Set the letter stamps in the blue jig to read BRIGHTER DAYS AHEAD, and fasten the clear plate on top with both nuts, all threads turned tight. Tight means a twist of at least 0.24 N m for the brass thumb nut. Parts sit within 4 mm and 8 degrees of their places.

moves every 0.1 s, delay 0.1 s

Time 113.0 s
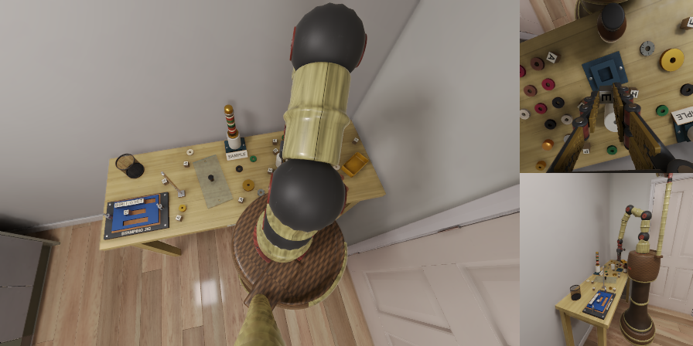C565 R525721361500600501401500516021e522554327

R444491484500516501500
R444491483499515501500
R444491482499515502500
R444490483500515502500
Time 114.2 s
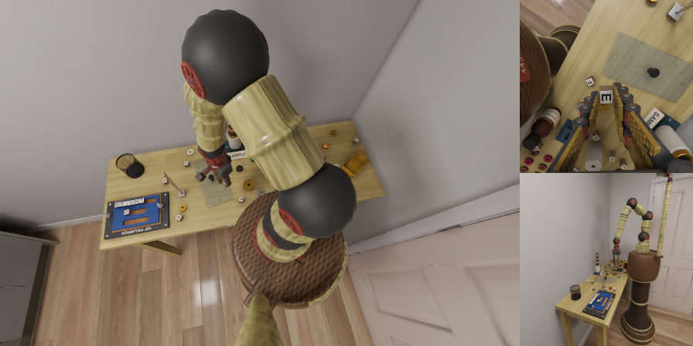C565 R460712341501600501429500570021e490547310

R445492480500516501500
R444494481499516501500
R443495483499515502500
R443498486499515501500
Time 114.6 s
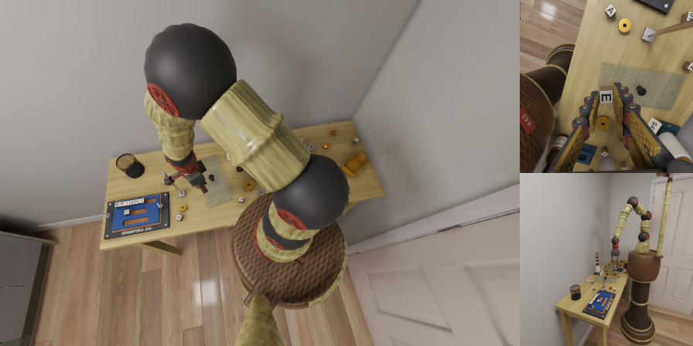C565 R434709332501600501448499586021e477549305

R443501488500515501500
R442504491500516501500
R442506493500515502500
R442509496500514502500
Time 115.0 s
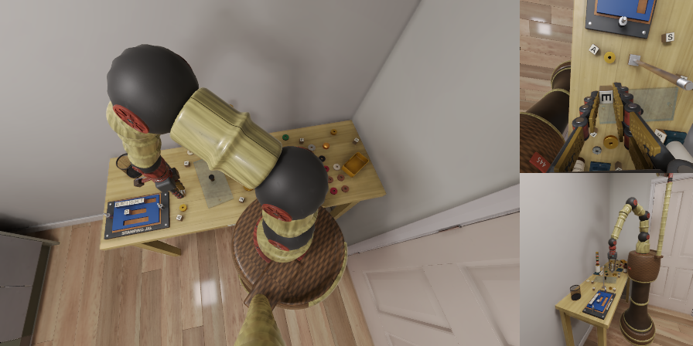C565 R411711328501600501468499595021e464555304

R443511499500513502500
R444515502500510501500
R445518505
R447521508500502501500
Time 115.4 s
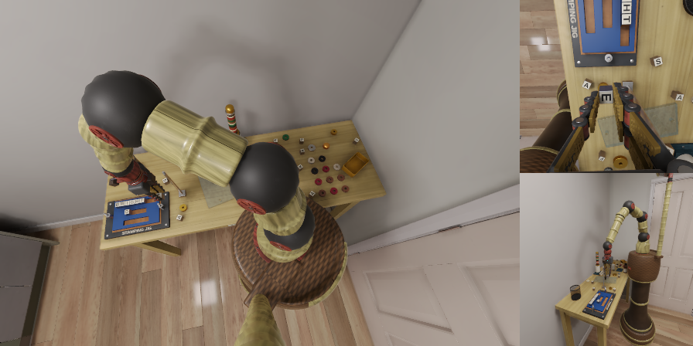C565 R391716328501600501480499598021e453563304

R449524511
R452528513
R457531515
R469534512
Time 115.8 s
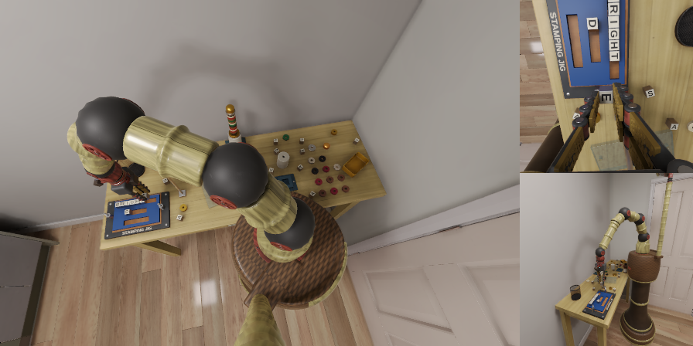C565 R368729333502600500481500598021e436583309

R483534508
R494526504
R500515502
R502506501
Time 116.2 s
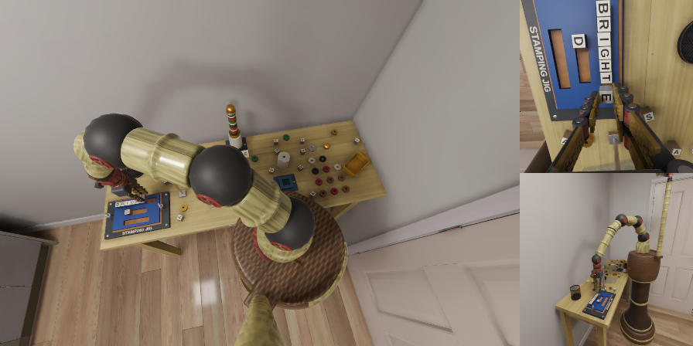C565 R364740334501600501481499598021e431593310

hold
hold
hold
hold
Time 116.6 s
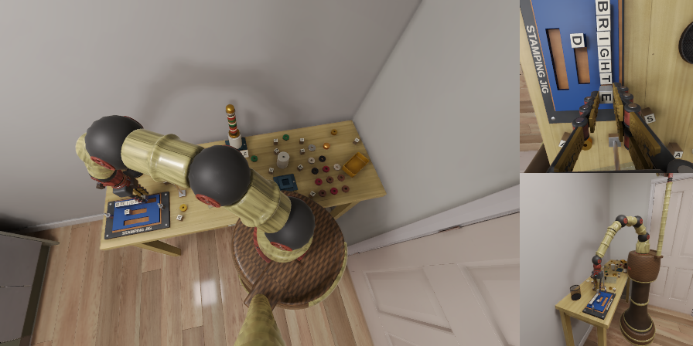C565 R363741335500600501481499598021e430594311

hold
R504498500
hold
hold
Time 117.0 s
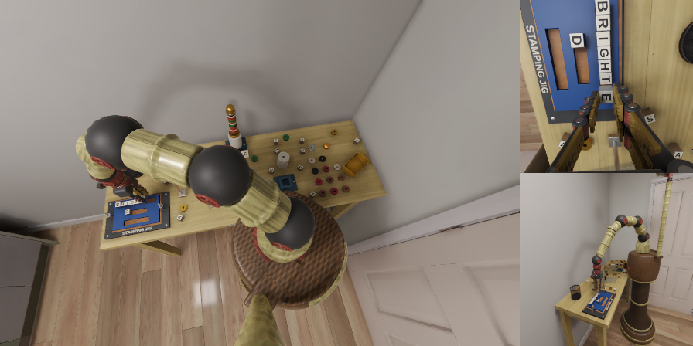C565 R364741335500600501481499598021e431594311

R502498501
hold
hold
R501501500
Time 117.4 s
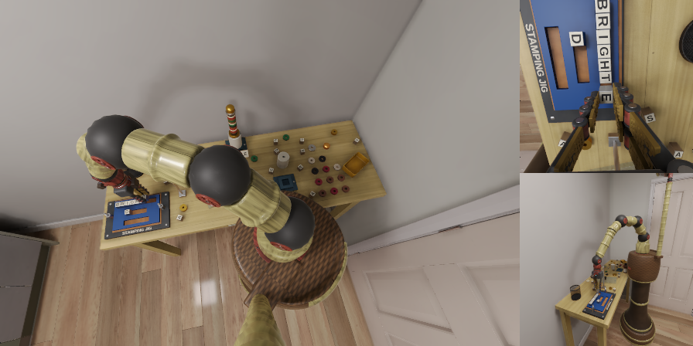C565 R364742335500600501481499598021e430594311

R501508500
R501512500
R502512500
R502509500
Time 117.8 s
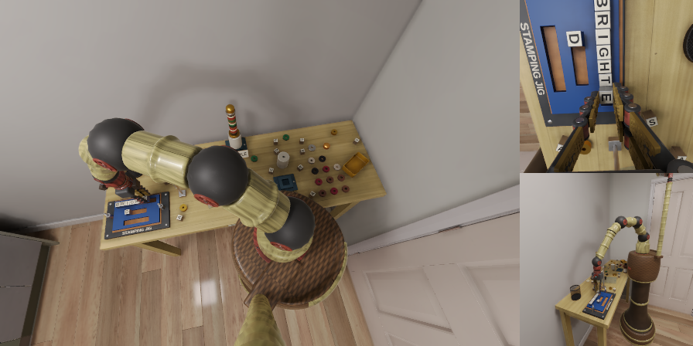C565 R364746335501600501481499598021e429598311

R501507500
R501505500
R501505500
R501503500
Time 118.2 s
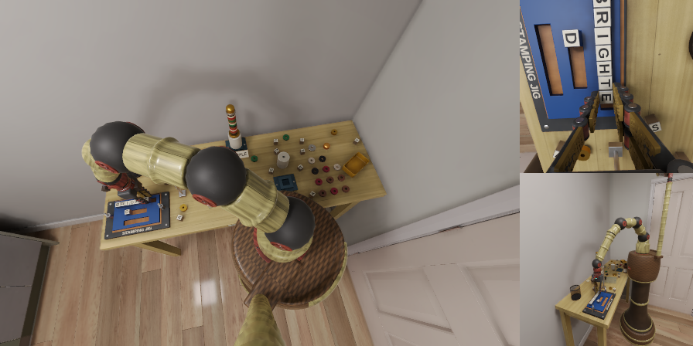C565 R363749335500600501481499598021e428600311

R502501500
hold
hold
hold
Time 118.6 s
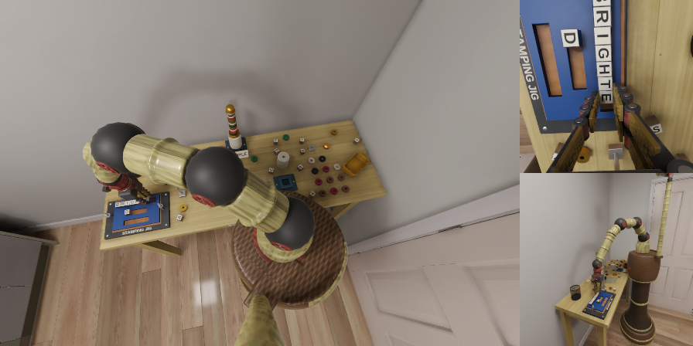C565 R363750335500600501481499598021e428601312

R502499500500500500510
R502499500500500500507
hold
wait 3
R501497500
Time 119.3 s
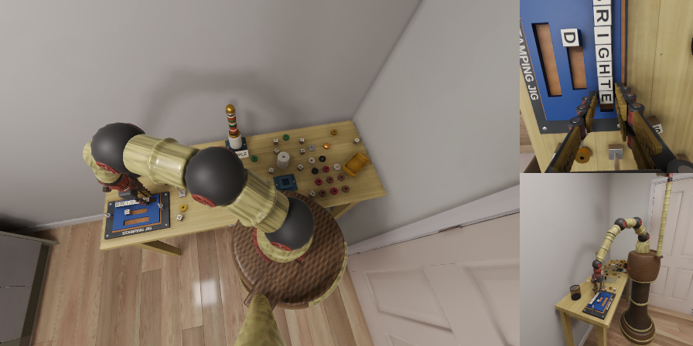C565 R364751335500600501481499598029e428601311

R501493500
R502487500
R502475500
R502462501
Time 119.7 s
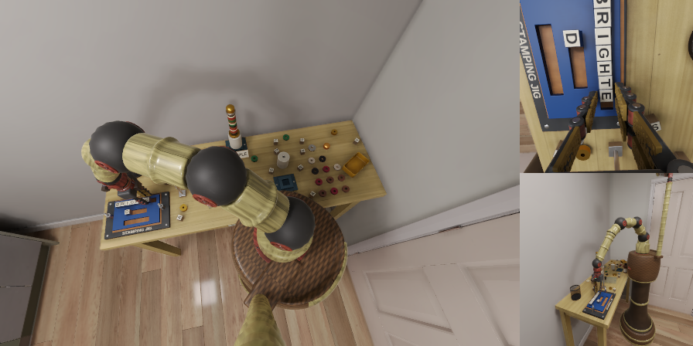C565 R364746335500600501481499598029e430597311

R504450502
R507445502
R512443503
R516444504
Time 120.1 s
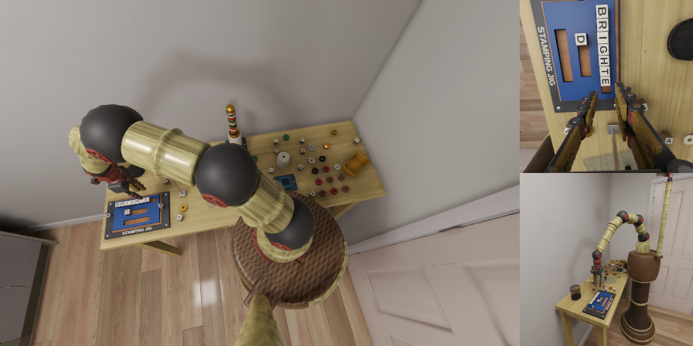C565 R365728335500600501481499598029e434585310

R522446506499498499500
R528449507499495499500
R534453509500490499500
R539456510500485499500
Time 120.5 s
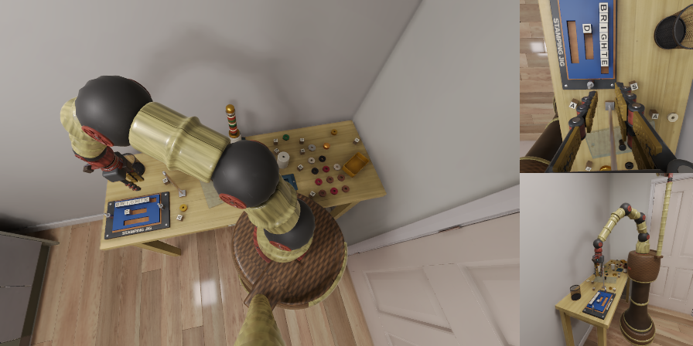C565 R376704338499600501475499597029e449564308

R543460511500482499500
R546463512499481499500
R549469512499481499500
R551474513499481499500
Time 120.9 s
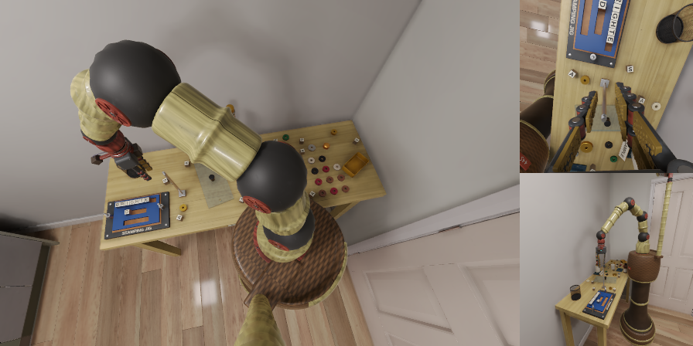C565 R393690343499600501451499587029e465551307

R554481514500481499500
R555486515500481499500
R557492515500481499500
R557497515500481499500
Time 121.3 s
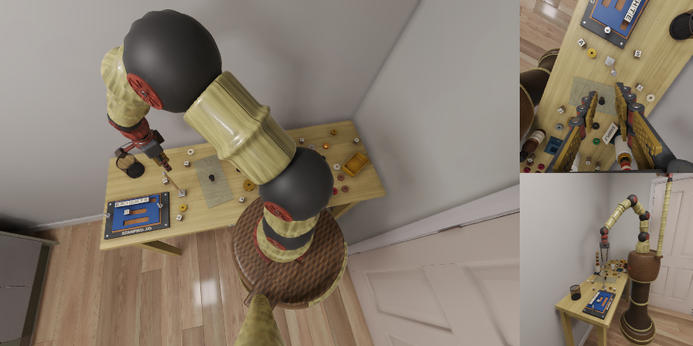C565 R415684349498600501430498571029e479543305

R557502514500480499500
R557506514500480499500
R557509515500481499500
R557511515500481499500
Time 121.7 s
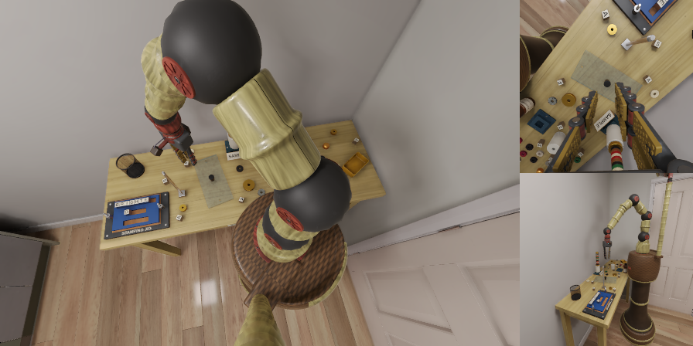C565 R437686355498600501413498549029e490541305

R557513514500481499500
R556514513500481499500
R555514513500481499500
R555516513500480499500
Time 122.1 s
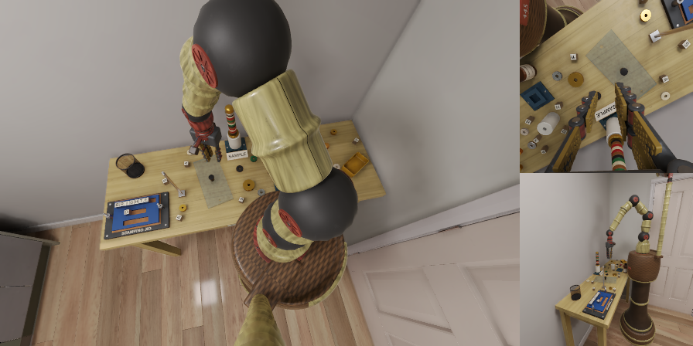C565 R456691360498600500404498528029e496540307

R555517513500480499500
R554518513501481499500
R554519512501481499500
R554520512501481499500
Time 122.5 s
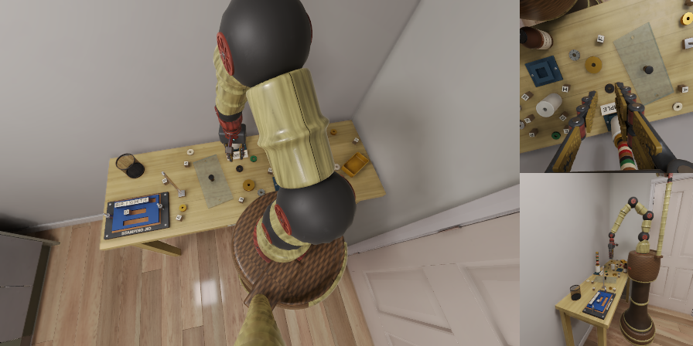C565 R480699366498600500400498497029e503543313

R553521512500481499500
R553522512500480499500
R552523511501480499500
R552524510501481499500
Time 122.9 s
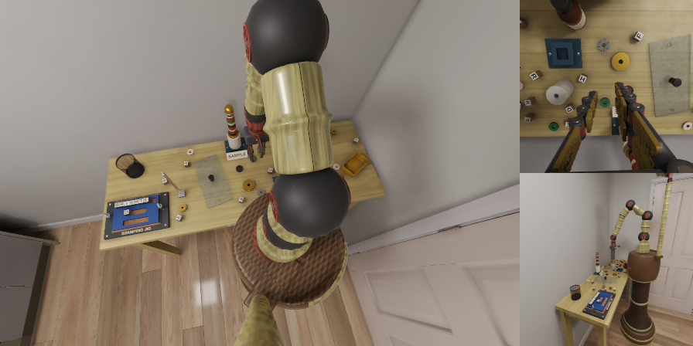C565 R501709371498600499405498470029e511548323

R552524511501481499500
R551525510501481499500
R551525510501482499500
R550526510501483499500
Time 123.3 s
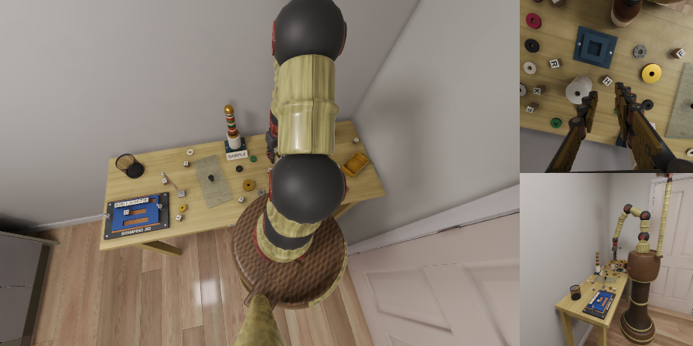C565 R522719376498600499415498447029e521555333

R550527509500487499500
R549528509
R548529510501498499500
R546531509
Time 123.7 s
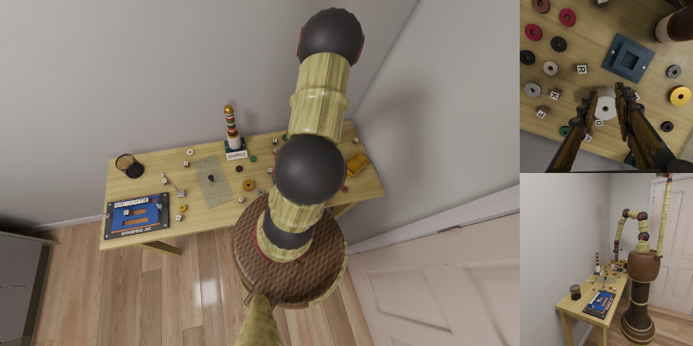C565 R541731380498600499422498437029e533565342

R536533506
R522535503
R509530500
R503521498
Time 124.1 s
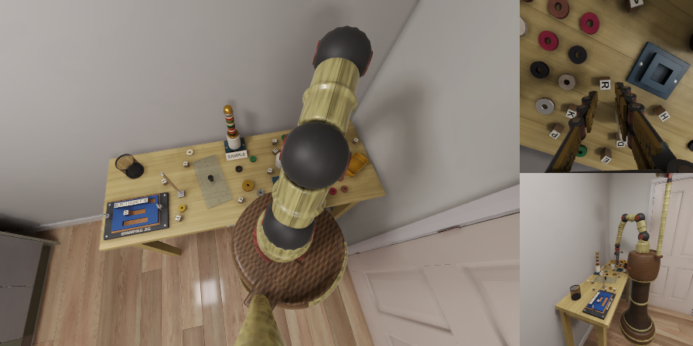C565 R551743382498600499422498437029e540575347

R501510498
hold
R500500498
hold
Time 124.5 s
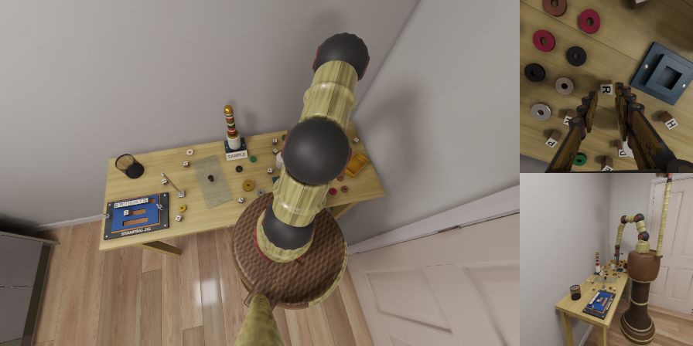C565 R552747382499600500422499437029e542579350

hold
hold
hold
R499498497
hold
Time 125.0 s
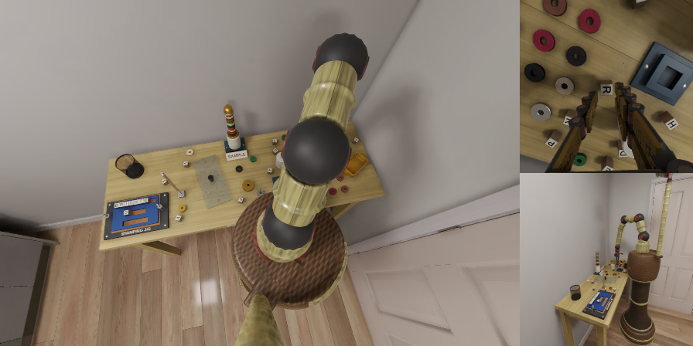C565 R552747382499600500422499437029e542579350

hold
hold
R501505499
R501510499
R501514498
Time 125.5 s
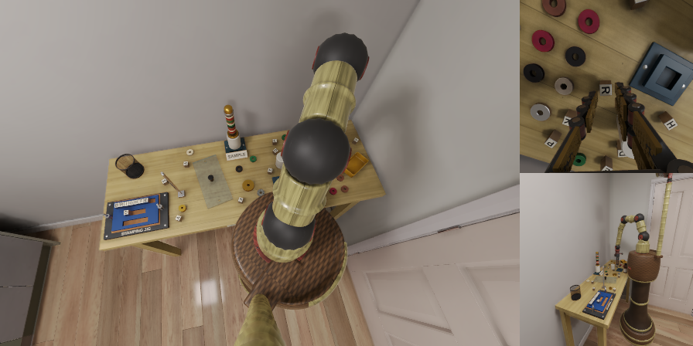C565 R552749382499600500422499437029e542582352

R501513499
R500511498
R500507498
hold
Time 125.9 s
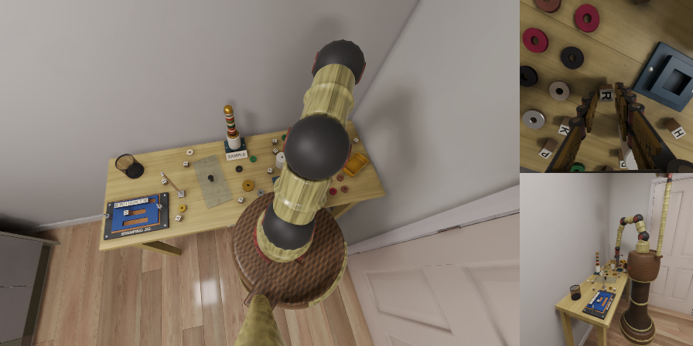C565 R552754382499600499422499437029e543586353

R500500499
hold
R500498499500500500485
hold
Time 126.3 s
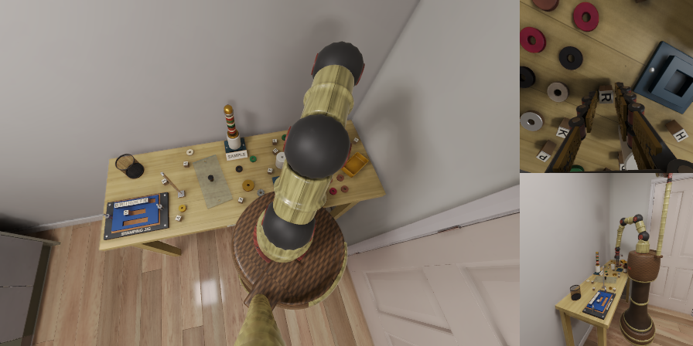C565 R552755382499600500422499437029e543586354

hold
hold
hold
hold
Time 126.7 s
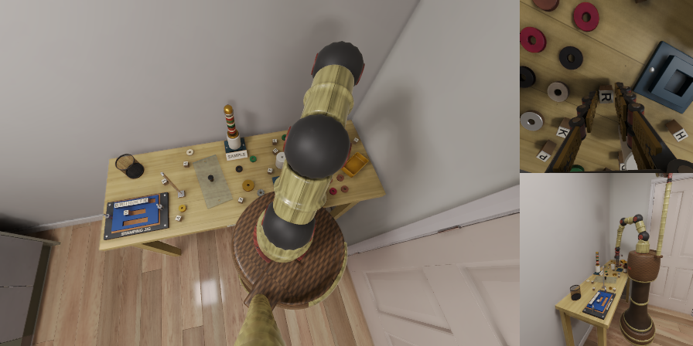C565 R552755382499600499422499437026e543586354

hold
hold
hold
hold
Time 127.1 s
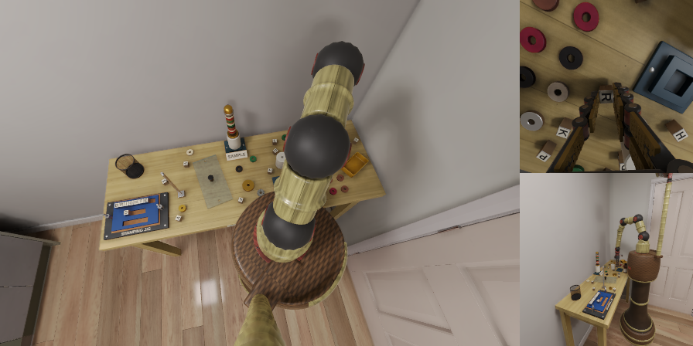C565 R552755382499600499422499437022e543586354

hold
hold
R500491499
R499482498
R495467496
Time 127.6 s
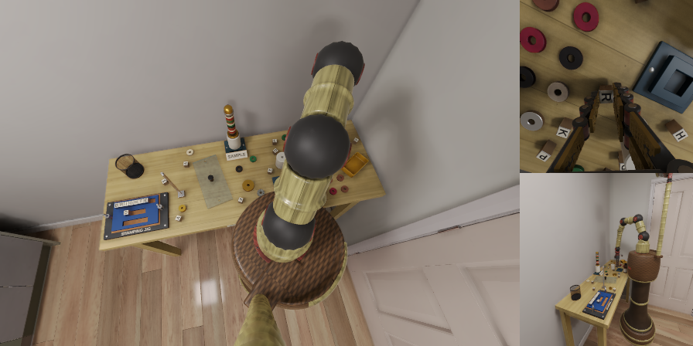C565 R552753382499600500422499437021e542583352

R488457491500501500500
R475456486500504500500
R463462479499509500500
R456469476499514500500
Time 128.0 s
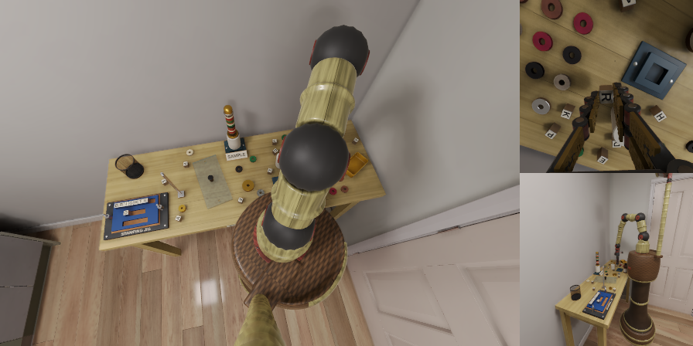C565 R546739379499600500421500439021e537572345

R454472477499518500500
R452475476499520501500
R452476476500520501500
R451478475500520501500
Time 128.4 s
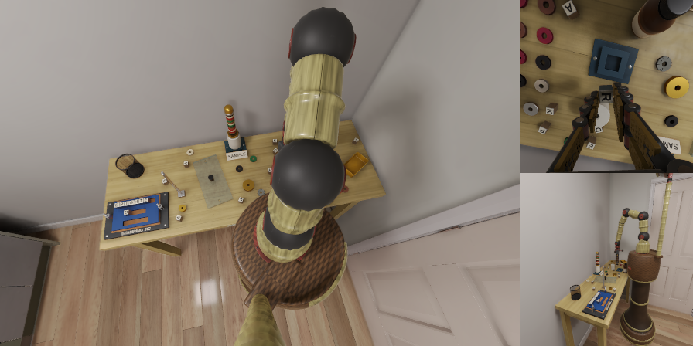C565 R526727370500600500407500462021e521558334

R450480475500521501500
R449482475499521501500
R449484475499520501500
R448486476499520501500
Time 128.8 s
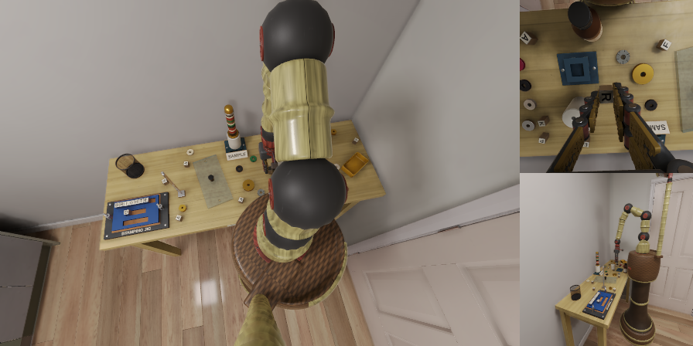C565 R505719361501600501401501490021e509551325

R447487476500520501500
R447489476500521501500
R447491476499521502500
R447492476499521502500
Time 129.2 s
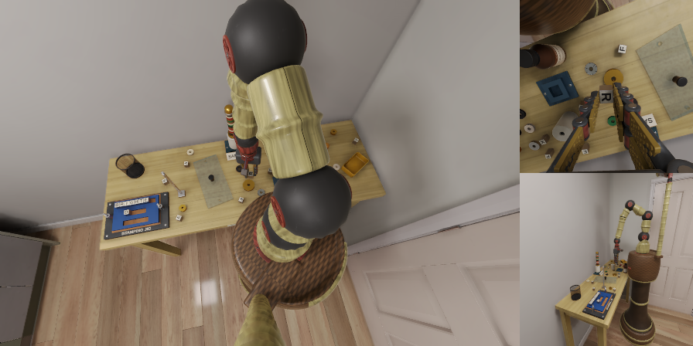C565 R484714351501600501402501519021e498548317

R446493477499520501500
R446495477500520501500
R446497477500520501500
R446497478500521502500
